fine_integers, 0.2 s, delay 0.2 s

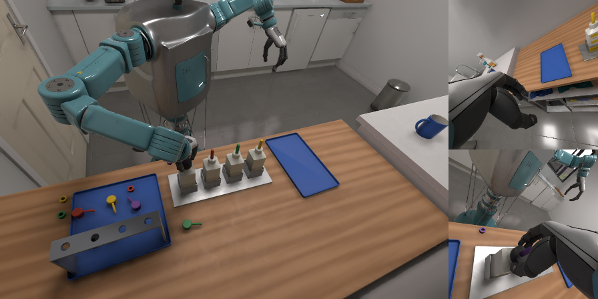R 419 -368 157, 0 0 -100, -24 97 0, 41, tips 15 19 124, 24 75 126, 6 75 125. L 401 238 278, 0 0 -100, -100 1 0, 46, tips 15 -16 124, 23 -77 125, 6 -77 126. Base. Camera 719 -676 710, -32 59 -75, 82 57 10
41885,-36752,15682,3753,-31172,-34,4053,1518,1930,12423,2415,7452,12561,632,7513,12506,40139,23755,27780,22109,-22315,63,4553,1504,-1649,12436,2345,-7687,12533,621,-7718,12556,0,0,0

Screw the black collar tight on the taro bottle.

41944,-36755,15665,16722,-26590,-10,3763,1519,2130,12423,2415,7152,12561,632,7314,12506,40130,23767,27821,22108,-22308,69,4522,1520,-1623,12437,2343,-7707,12536,618,-7724,12552,8,4,1
